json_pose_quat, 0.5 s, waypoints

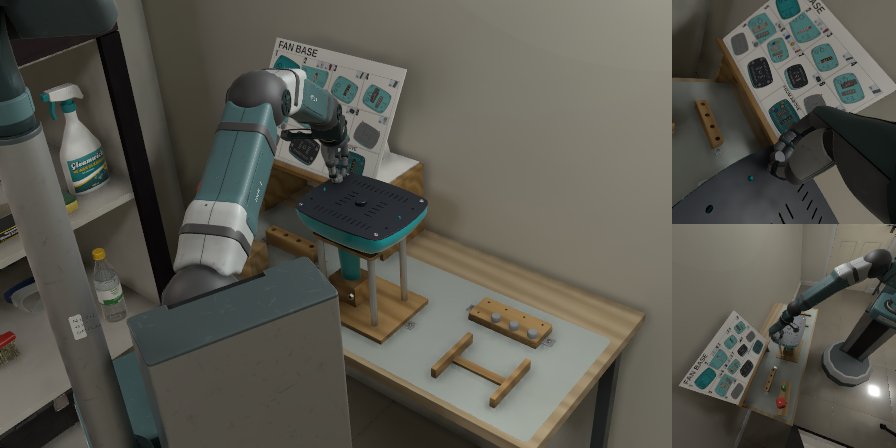R 606 -470 299, -1 1 -100, 74 -67 -1, 15, tips 15 30 124, 21 60 125, 4 59 125. Base. Camera -843 193 1194, 77 -34 -54, -45 -89 -7
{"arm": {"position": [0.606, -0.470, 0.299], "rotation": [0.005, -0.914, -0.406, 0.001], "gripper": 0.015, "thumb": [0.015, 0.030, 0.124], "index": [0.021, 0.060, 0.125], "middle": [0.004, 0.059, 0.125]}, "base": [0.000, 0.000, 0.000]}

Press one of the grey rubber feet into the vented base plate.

{"arm": {"position": [0.606, -0.470, 0.291], "gripper": 0.000, "thumb": [0.015, 0.038, 0.122], "index": [0.021, 0.056, 0.124], "middle": [0.004, 0.056, 0.124]}}
